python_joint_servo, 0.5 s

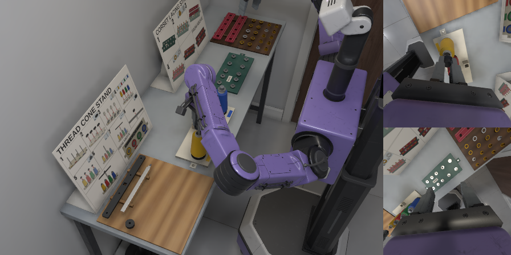R joints 148 62 69 96 -9 -149 -58, 445 -360 311, 15 -9 -99, -49 -87 0, 64. L joints 132 49 70 110 82 114 80, 438 182 177, 0 0 -100, 87 -49 0, 17. Torso joints 584. Base. Camera 123 988 1131, 26 -61 -75, -92 -39 0
right.servo_j([2.576, 1.088, 1.203, 1.667, -0.154, -2.606, -1.008])
right.gripper.move(0.064)
left.servo_j([2.304, 0.856, 1.219, 1.919, 1.423, 1.988, 1.393])
left.gripper.move(0.017)
torso.move(0.584)
base.move(0.000, 0.000, 0.000)

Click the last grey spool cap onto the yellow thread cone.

left.servo_j([2.249, 0.881, 1.204, 1.971, 1.403, 1.911, 1.451])
left.gripper.move(0.011)
